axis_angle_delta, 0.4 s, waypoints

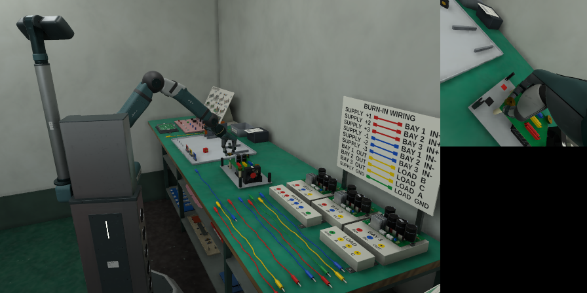R 334 -549 899, 0 1 -100, 42 -91 -1, 10, tips 16 29 124, 15 63 125, 6 44 63. Base. Camera -1343 -415 1527, 94 -5 -33, -6 -100 -3

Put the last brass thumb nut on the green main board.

position: -0.6 -0.4 -0.2; rotation: -0.40 -0.49 0.77 0.1; gripper: 0.0; thumb: 0.0 0.8 -0.2; index: 0.1 -0.8 -0.2; middle: 0.0 0.0 0.1
base: 0.0 0.0 0.0
